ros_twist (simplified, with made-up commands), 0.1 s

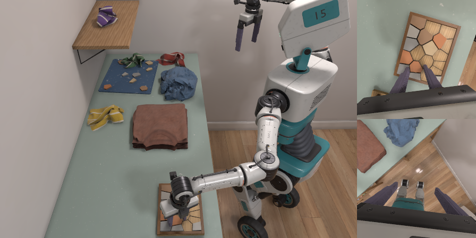R 370 -30 373, 0 0 -100, 0 -100 0, 128. L 54 765 37, 14 -5 -99, -32 -95 0, 48. Base. Camera -351 1151 1060, 53 -52 -67, -70 -72 0

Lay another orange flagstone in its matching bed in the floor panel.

right_twist: {linear: {x: 0.000, y: 0.000, z: 0.000}, angular: {x: 0.00, y: 0.00, z: 0.00}}
right_gripper: {position: 0.128}
left_twist: {linear: {x: 0.078, y: -0.020, z: -0.003}, angular: {x: 0.00, y: 0.00, z: 0.00}}
left_gripper: {position: 0.018}
cmd_vel: {linear: {x: 0.000, y: 0.000}, angular: {z: 0.00}}
